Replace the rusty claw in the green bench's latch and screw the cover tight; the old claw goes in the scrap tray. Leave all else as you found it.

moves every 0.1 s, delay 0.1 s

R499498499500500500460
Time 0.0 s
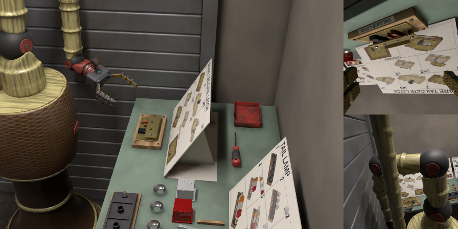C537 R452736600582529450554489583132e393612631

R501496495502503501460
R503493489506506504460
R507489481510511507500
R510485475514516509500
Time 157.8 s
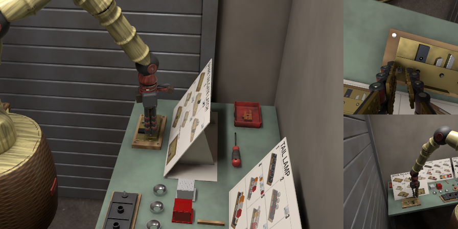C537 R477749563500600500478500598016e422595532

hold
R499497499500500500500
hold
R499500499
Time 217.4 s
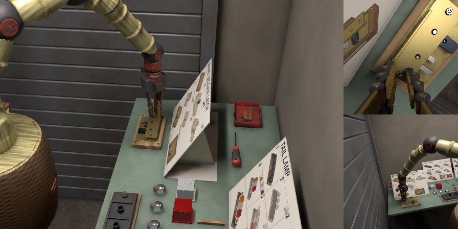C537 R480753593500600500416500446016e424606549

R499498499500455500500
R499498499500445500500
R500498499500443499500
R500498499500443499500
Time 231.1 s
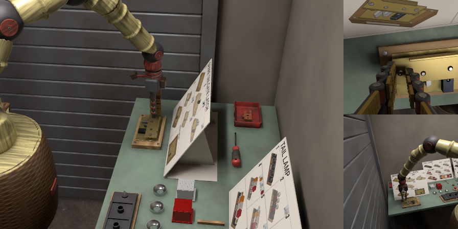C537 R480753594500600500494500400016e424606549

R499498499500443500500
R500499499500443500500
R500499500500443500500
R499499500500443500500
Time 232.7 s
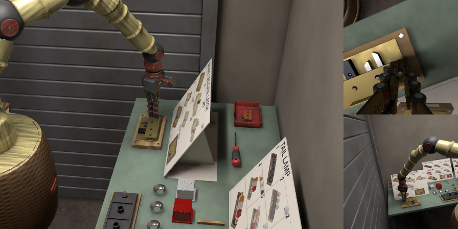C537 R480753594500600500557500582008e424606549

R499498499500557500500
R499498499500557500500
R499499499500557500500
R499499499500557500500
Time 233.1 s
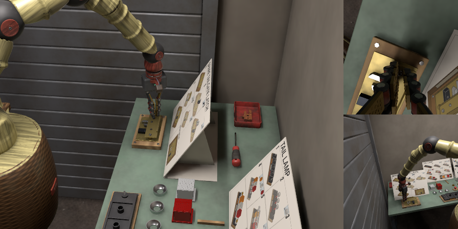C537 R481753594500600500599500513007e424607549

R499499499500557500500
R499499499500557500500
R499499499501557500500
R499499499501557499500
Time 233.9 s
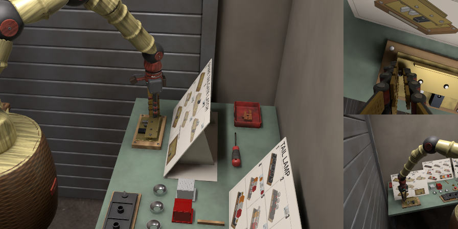C537 R480753593500600500502500400007e424606549

R499499500501557500509
R499498500500557500500
R499498500500553500500
R499497500501534499500
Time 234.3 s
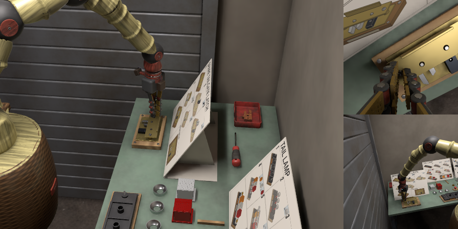C537 R480753593499600500435499424007e424606549

R499496499501509499500
R499497499500479500500
R499497498500456500500
R500498499500445500500
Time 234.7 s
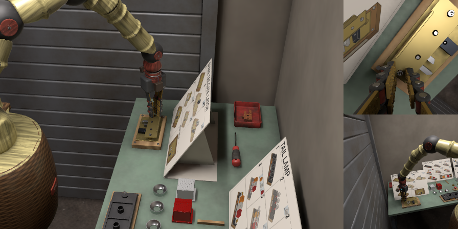C537 R480753594500600500423500436016e424606549

R499498499500443500500
R499498499500443500500
R499498499500443500500
R500498499500443500500
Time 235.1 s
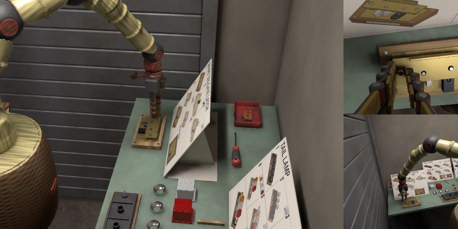C537 R480753594500600500494500400016e424606549

R500498499500443499500
R500498499500443499500
R499499499500443500500
R499499500500443500500
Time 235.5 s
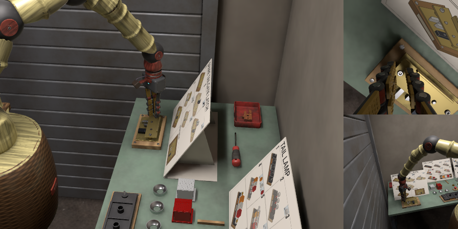C537 R480753594500600500577500437016e424606549

R499499500500443500500
R499499500500443500500
R499499499500443499500
R499499499500443499500
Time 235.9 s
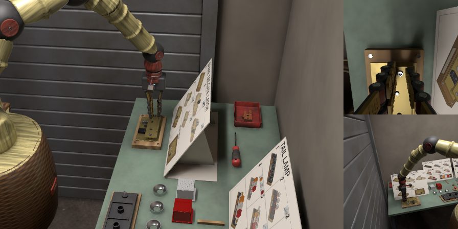C537 R480753594499600500600501505016e424606549

R499498500500443500491
R498498500500443500500
R499498499500447500500
R499498499500466500500
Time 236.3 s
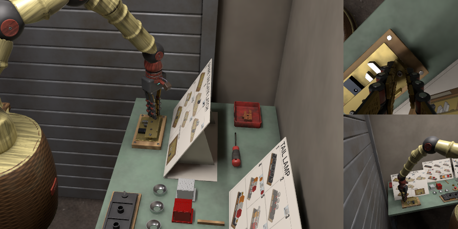C537 R480753594500600500555500583016e424607549

R499499499500491500500
R499498499501521499500
R499498499501545500500
R499498499500556500500
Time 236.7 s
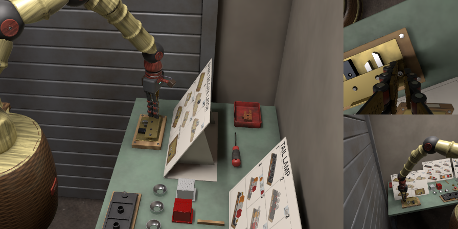C537 R480753594500600500549500587008e424606549

R499498499500557500500
R499499499500557500500
R499499499500557500500
R499499499500557500500
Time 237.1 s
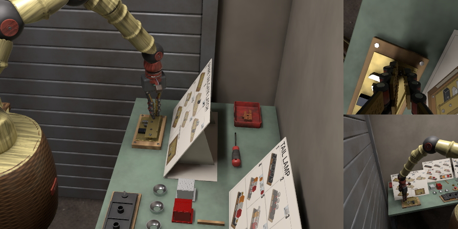C537 R480753594500600500597500523008e424606549

R499499499501557500500
R499499499501557500500
R499499499501557500500
R499499499500557500500
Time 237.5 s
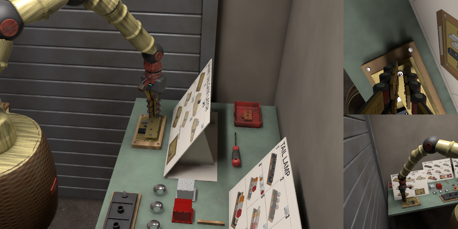C537 R480753594500600500582500443008e424606549

R499499499500557500500
R499499499501557500500
R498499499501557500500
R499499500501557500500
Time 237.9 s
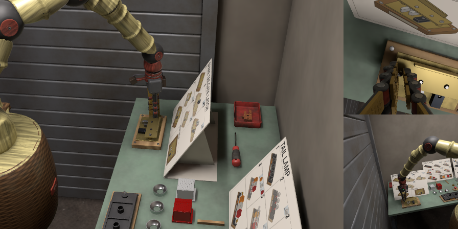C537 R480753593500600500502500400008e424606549

R499499500500557500508
R499498500500557500500
R499498500500553500500
R499497499501534500500
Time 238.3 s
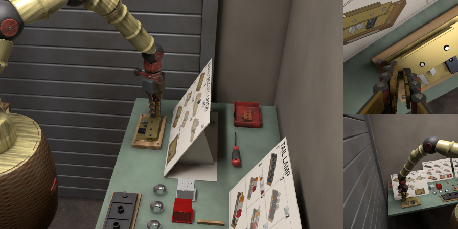C537 R480753594500600500435500424009e424607549

R498496499
hold
R499497499500500500500
hold
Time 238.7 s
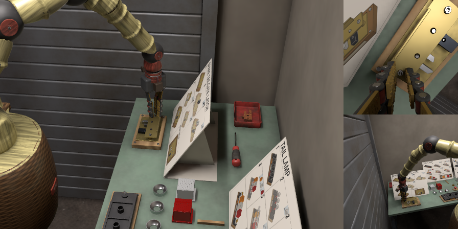C537 R480753594500600500415500447016e424606549

hold
R499498499500477500500
R499497498500454499500
R500497498500444499500
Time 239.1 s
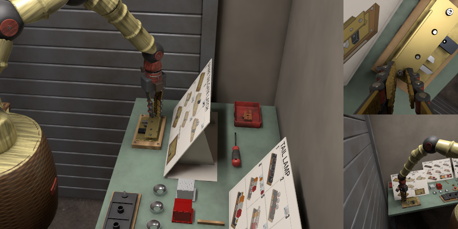C537 R480753594500600500429500430016e424606549

R499498499500444500500
R500498499500444500500
R500499499500444500500
R500499499500444500500
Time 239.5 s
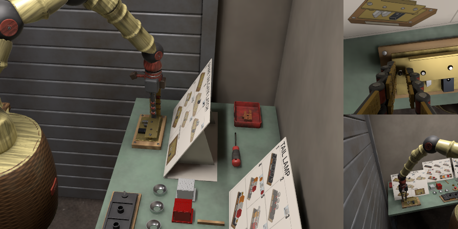C537 R480753593500600500493500400016e424606549

R499499500500443500500
R499499500500443500500
R499499499500444499500
R499499499500444499500
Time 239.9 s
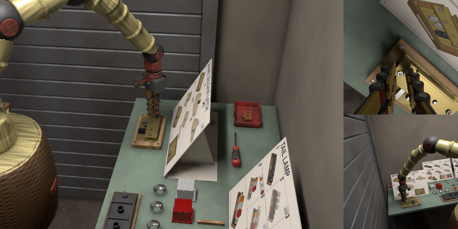C537 R480753594499600500569500427016e424606549

R499498500500444500484
R499498500500444500500
R499498499500447500500
R499499499500466500500
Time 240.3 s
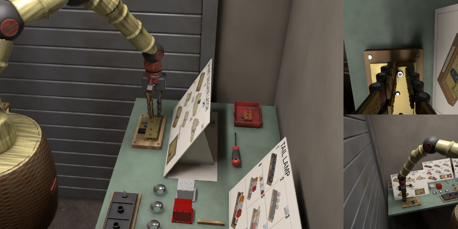C537 R481753594500600500600500501016e424607549

R499499499500491500500
R499498499500521499500
R499498499500544499500
R499498498500555500500
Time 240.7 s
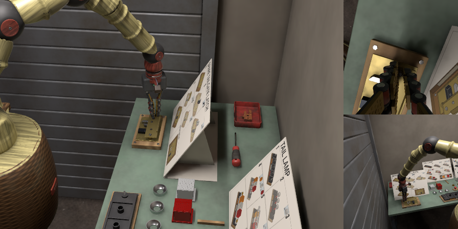C537 R480753594500600500600500509007e424606549

R499498498501557500500
R499498499501557500500
R498498499500556500500
R498498499500556500500
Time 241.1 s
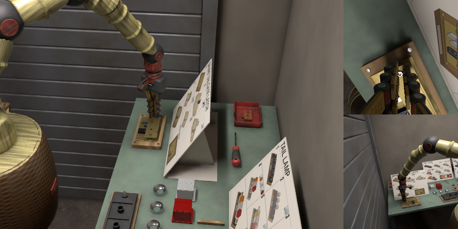C537 R481753594500600500580500441006e424606549

R498498499500556500500
R498498499501556500500
R498498500501556500500
R498498500501557500500
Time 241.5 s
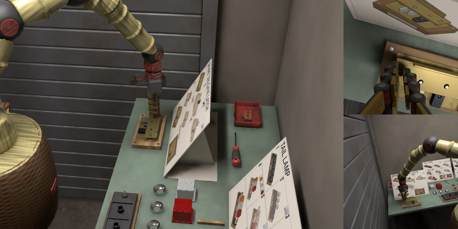C537 R480753593500600500511500401006e424606549

R499498500500557500510
R499498500500556500500
R499497500501552500500
R499496500501533500500
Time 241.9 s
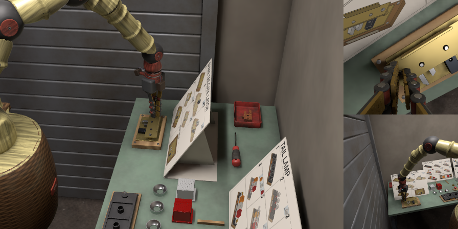C537 R480753593500600500427500431007e424606549

R499495500500509500500
R499496499500479500500
R499497499500456500500
R500498498500446500500
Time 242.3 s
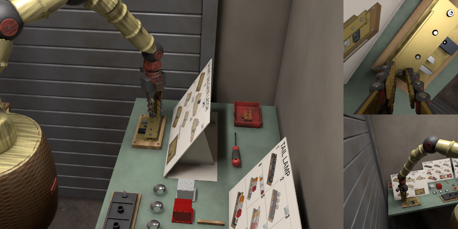C537 R480753594500600500429500430016e424606549

R500498499500444500500
R500499499500443500500
R499499499500443500500
R499499499500444500500
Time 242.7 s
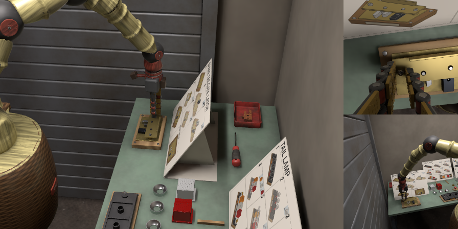C537 R480753594500600500504500400016e424606549

R499499499500444500500
R499499499500444500500
R500499499500444500500
R500499500500444500500
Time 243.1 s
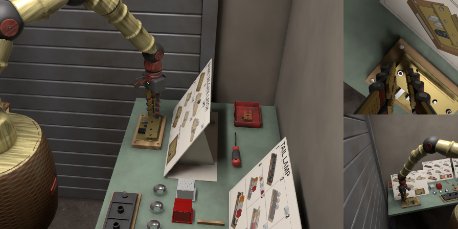C537 R480753594500600500569500427016e424606549

R499499500501444500484
R499498500501443499500
R499498499500447499500
R499498499500467500500
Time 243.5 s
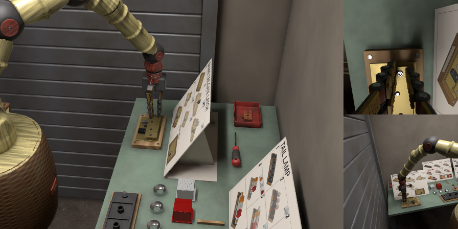C537 R481753594500600500600500501016e424606549

R499499499500491500500
R499499499500521500500
R499498499500544500500
R499498499500555500500
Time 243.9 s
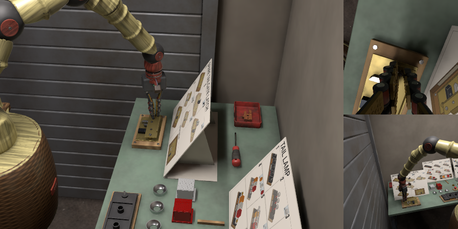C537 R480753594500600500600500509008e424607549

R499498499500556500500
R499498499500556500500
R499498499500556500500
R499498499500557500500
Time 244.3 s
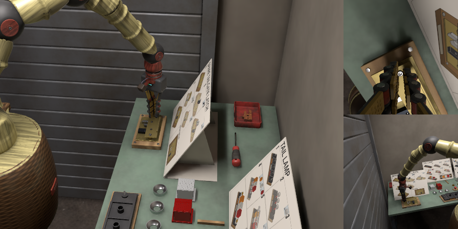C537 R480753594500600500581500441007e424607549

R499498499501557500500
R499498499501556499500
R499498500500556500500
R499498500500557500500
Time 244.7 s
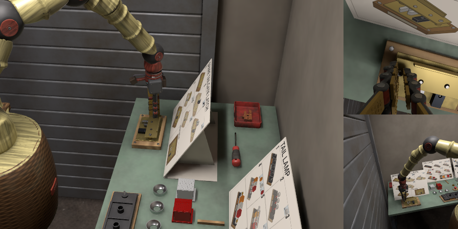C537 R480753593500600500511500401007e424606549

R499498500500557500510
R499497500501556499509
R499497500501553500500
R499496500501534500500
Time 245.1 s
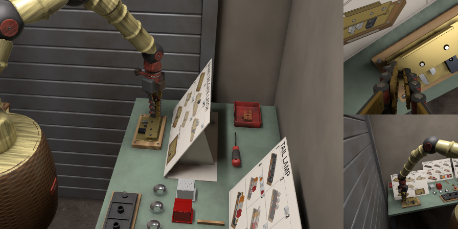C537 R480753593500600500435500424007e424606549

R499495499500513500500
hold
hold
hold
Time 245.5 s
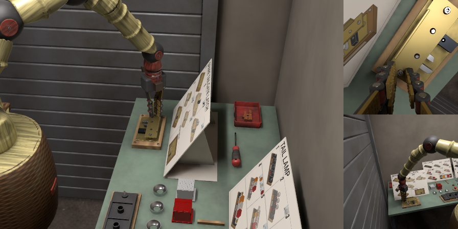C537 R480753594500600500415500447016e424606549

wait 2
R499487499
R499474499
R500457500
R499449499
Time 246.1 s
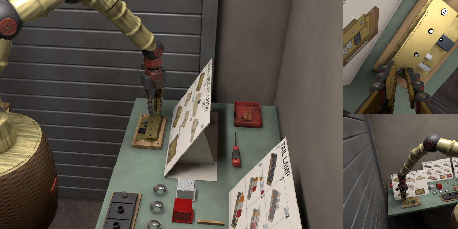C537 R480748594500600500415500447016e422603548

R499444499
R499444499
R500443499
R500444498499499500500
